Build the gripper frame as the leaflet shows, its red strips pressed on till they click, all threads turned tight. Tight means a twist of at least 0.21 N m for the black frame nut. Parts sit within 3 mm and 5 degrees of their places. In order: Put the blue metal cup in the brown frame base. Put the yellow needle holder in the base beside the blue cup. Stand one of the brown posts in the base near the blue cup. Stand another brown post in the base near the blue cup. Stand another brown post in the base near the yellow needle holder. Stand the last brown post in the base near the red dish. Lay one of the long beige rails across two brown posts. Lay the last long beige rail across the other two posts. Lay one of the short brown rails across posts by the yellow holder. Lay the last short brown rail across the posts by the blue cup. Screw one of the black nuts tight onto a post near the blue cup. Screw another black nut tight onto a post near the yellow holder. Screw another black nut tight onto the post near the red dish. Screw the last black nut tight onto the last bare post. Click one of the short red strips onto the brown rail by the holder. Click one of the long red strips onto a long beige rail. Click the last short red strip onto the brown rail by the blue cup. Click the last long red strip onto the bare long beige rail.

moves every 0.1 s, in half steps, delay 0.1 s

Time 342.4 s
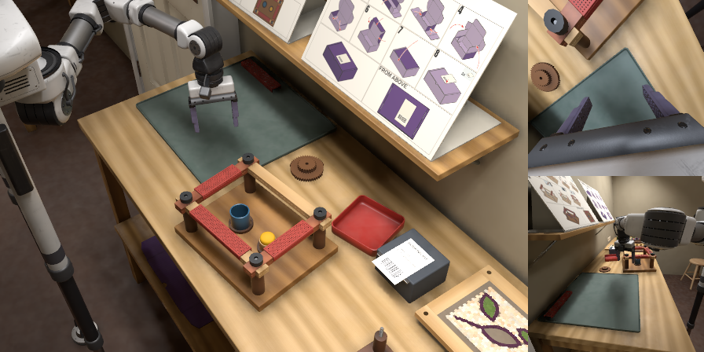C545 R455772565504598482403500476091e377714626

R516542598490438495500
R521544598491438494500e447536505
R525544597493438493500e457540503
R528544598495438492500e468536501
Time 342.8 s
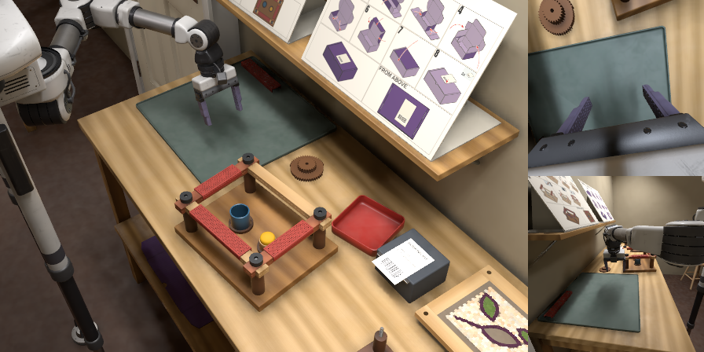C545 R459781586517596479423500436091e363721628

R530542601495438492500e472526501
R532542600495438489500
R536538603497438488500
R536532603498436489500
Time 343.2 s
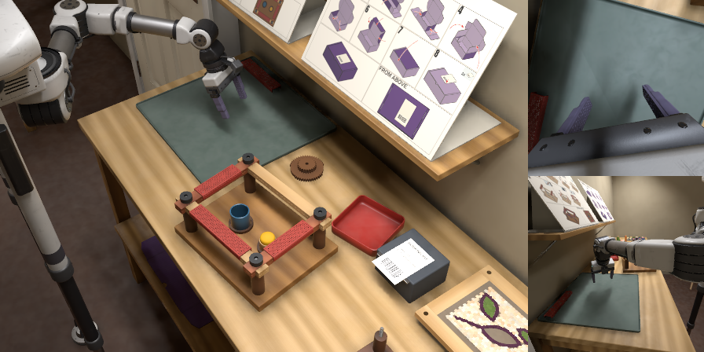C545 R466790607531594486459499409091e358728628

R535526605498436489500
R537520609500438488500
R538510611503438489500
R537502609505438490500
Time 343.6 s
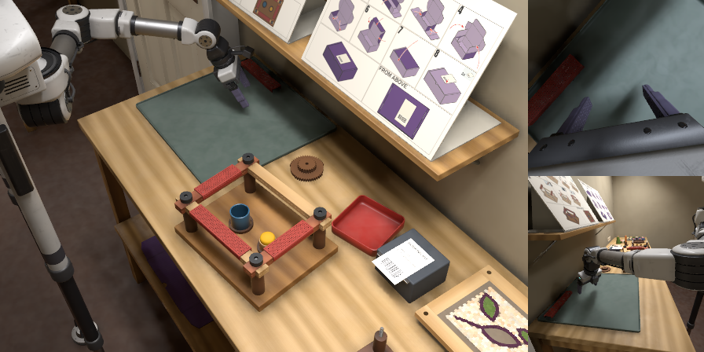C545 R473795630542591501504499400091e358732628

R537492609505438490500
R533484606505440490500
R528478591505458492500
R522478569504478495500
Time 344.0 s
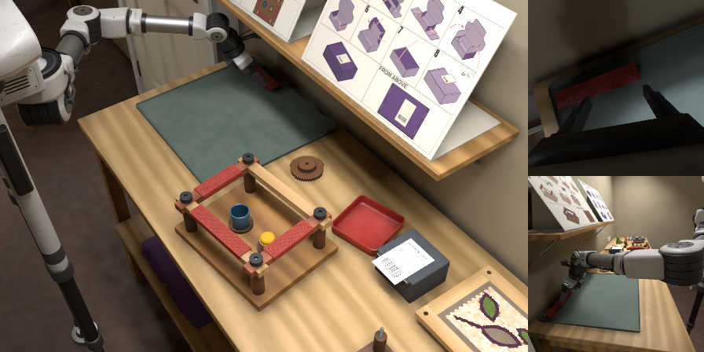C545 R481795652543588522547499412091e366732628

R514492541503492498500
R506508517
R504512502
R502504499
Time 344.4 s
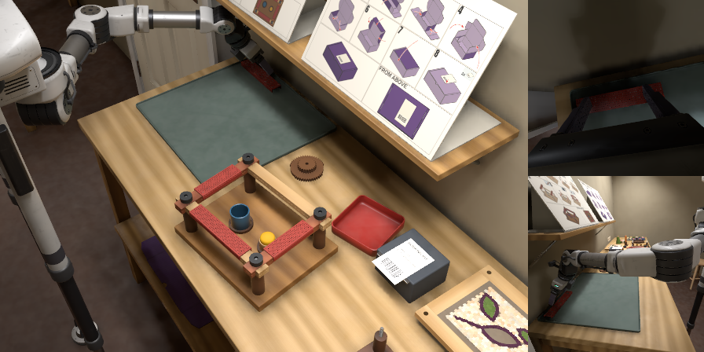C545 R484793662542586528555499417091e370732627

hold
hold
hold
R499514503
R499526503
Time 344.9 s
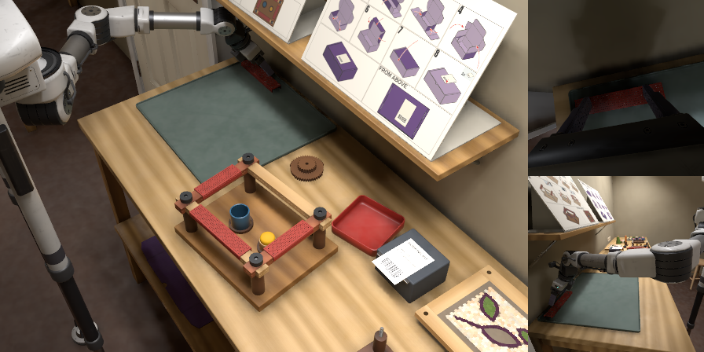C545 R484794662542586528555500417091e370732627

R498530501
R497524499
R490514495
R481510488
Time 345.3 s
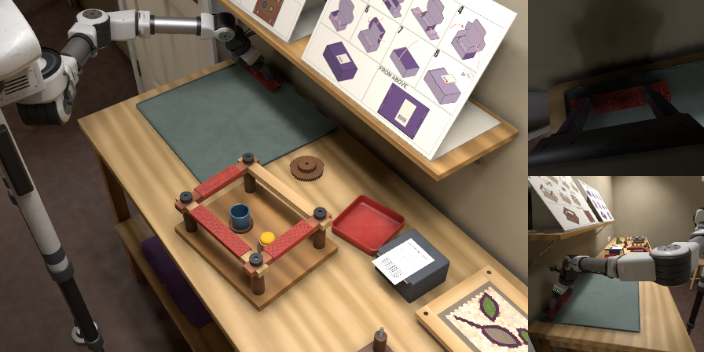C545 R484798663543586528555500417091e371735627

R476510484
R475510483
R478510483
R480508487
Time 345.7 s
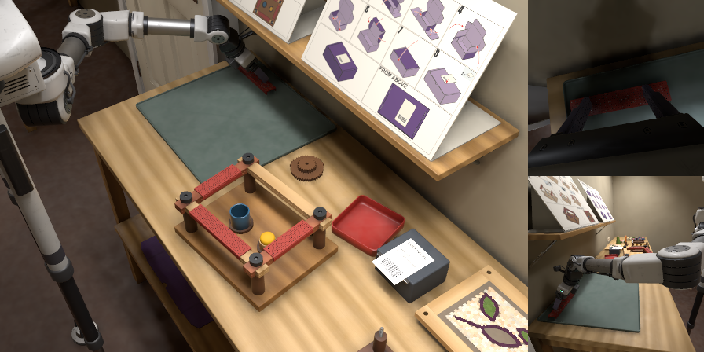C545 R479798660543586529555500417091e366734628

R486494492
R492478495
R499466498
R500466500
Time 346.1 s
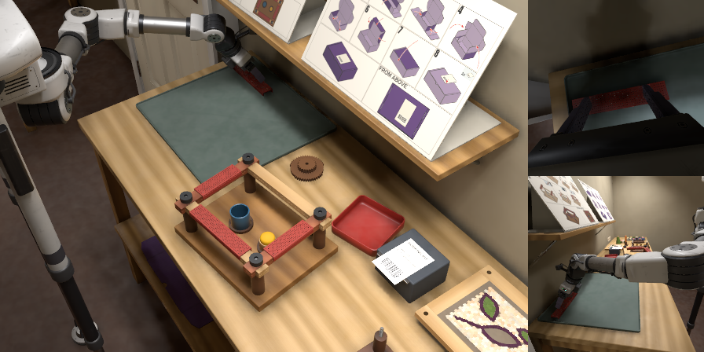C545 R477796658542586528555500417091e363733628

R500480500
hold
R500500500
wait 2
R501494502499494503461
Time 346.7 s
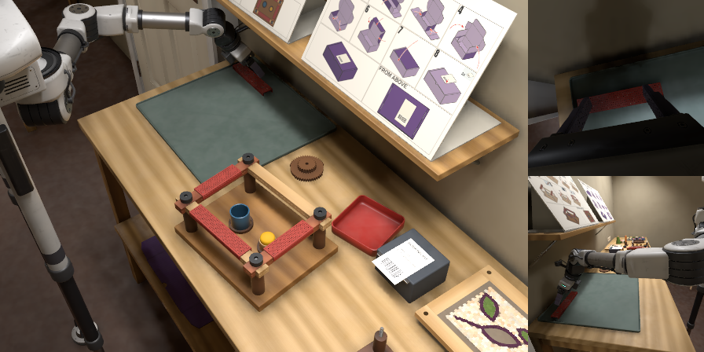C545 R477792658542586528555500417091e363731628

R499490503498486504500
R500496504494470506500
R501508506491454508500
R501514506489444512500
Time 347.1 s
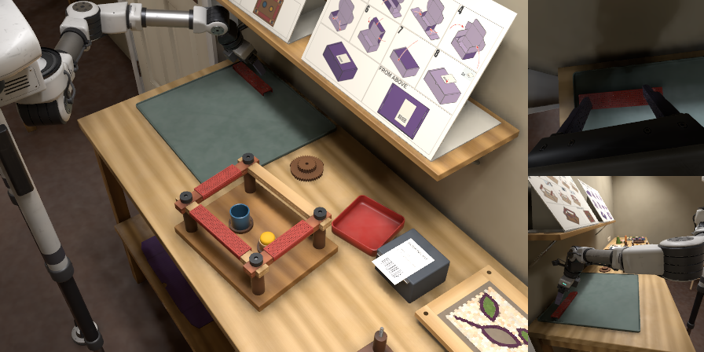C545 R477791659535588531567499426091e365729628

R499514506487442510500
R497512502486442508500
R496510500485444507500
R496504498485444507500
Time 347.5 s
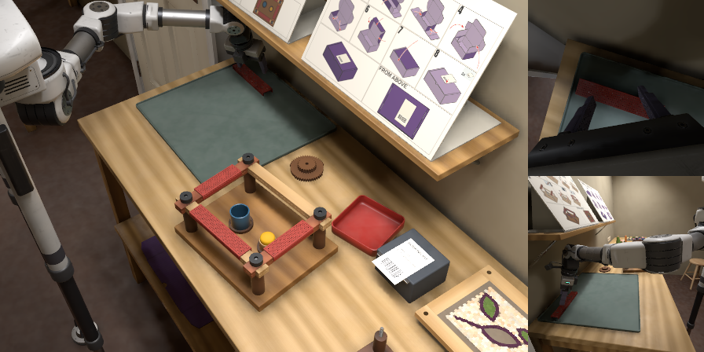C545 R476794660515593533592499460068e377729627

R496500498486444504500
R497498495485444502500
R495498496484444501500
R495498496485444498500
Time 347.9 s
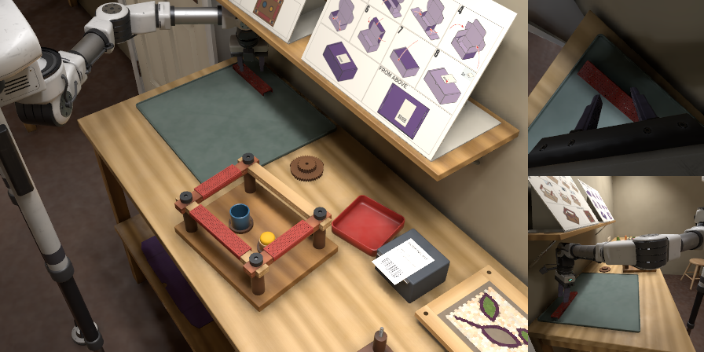C545 R476794659501597525600499500052e386729624

R497496495485444498500
R499498494485444495500
R500502496487448494500
R501508497490458495500
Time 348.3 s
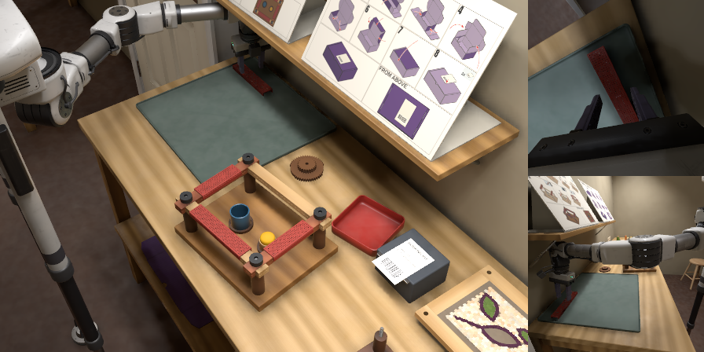C545 R475793658496599513592499540052e391730623

R502512499493472497500
R502508499497486499500
hold
hold
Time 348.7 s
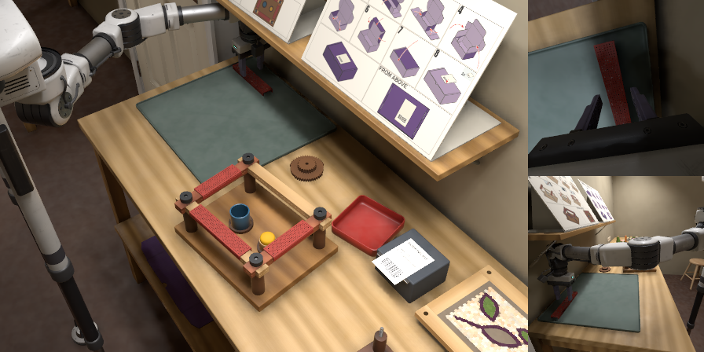C545 R475795657495600508583499556052e393732622

hold
hold
R501518497
R500534496
R500540496
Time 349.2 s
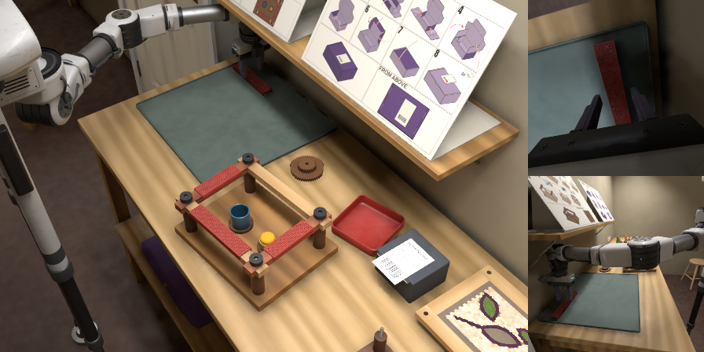C545 R475797657496600508583499555052e393733622

R501530497
R502516499
R500506500
hold
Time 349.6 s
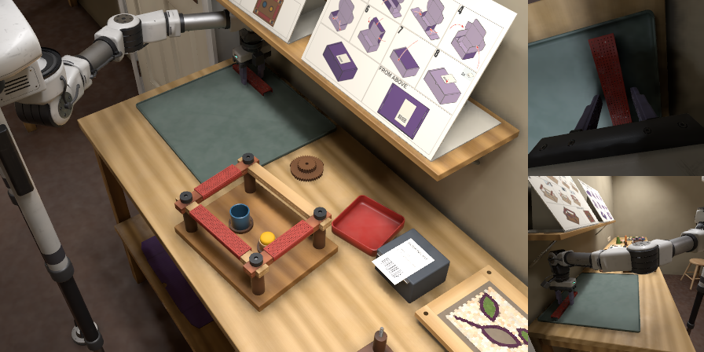C545 R475803657495600508583499555052e393736622

hold
R500500500500500500460
R500500500500500500460
R500500500500500500460
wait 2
R500500500500500500460
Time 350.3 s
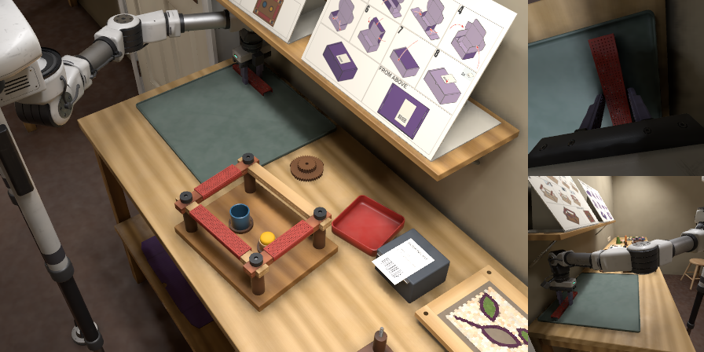C545 R475803657495600508583499555036e393736622

R500500500500500500490
R500500500500500500490
R500496500500500500490
R500482500
R500466500
R500460500
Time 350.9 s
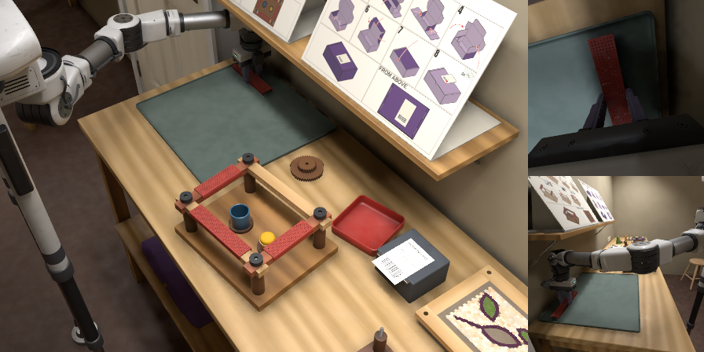C545 R475801657495600508583499555034e393735622

R500466500
R500480500
hold
hold
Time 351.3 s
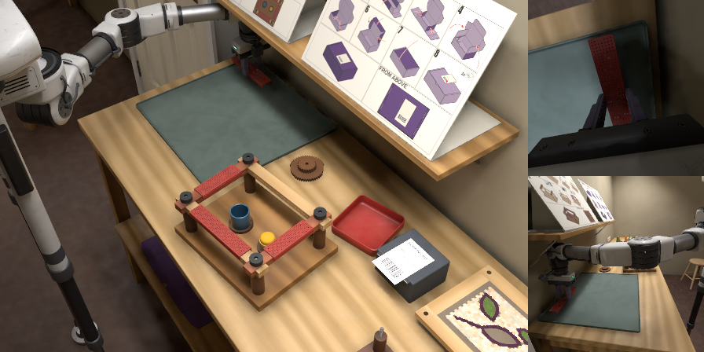C545 R475795657496600508583499555034e392732622

hold
R495498489500504500500
R490498473500510500500
R483504447500524500500
